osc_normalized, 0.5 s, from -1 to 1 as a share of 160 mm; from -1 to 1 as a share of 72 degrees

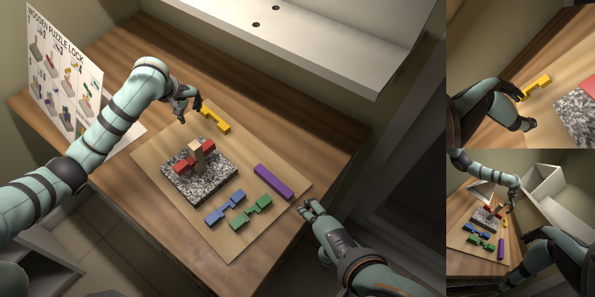R 482 -121 952, 16 25 -95, 52 80 30, 81, tips 13 -10 103, 18 89 104, 3 90 105. L 597 316 841, -11 -2 -99, -99 -9 12, 45, tips 13 -10 104, 18 -68 106, 3 -69 105. Base. Camera 270 -147 1507, 38 40 -84, 66 -75 -6

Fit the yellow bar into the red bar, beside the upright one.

[0.000, 0.000, 0.000, 0.000, 0.000, 0.000, -1.00, 0.000, 0.000, 0.000, 0.000, 0.000, 0.000, 0.000, 0.000, 0.000, 0.420, 0.157, -0.158, 0.012, -0.078, -0.153, -0.14, 0.000, 0.000, 0.000, 0.000, 0.000, 0.000, 0.000, 0.000, 0.000, 0.000, 0.000, 0.000]
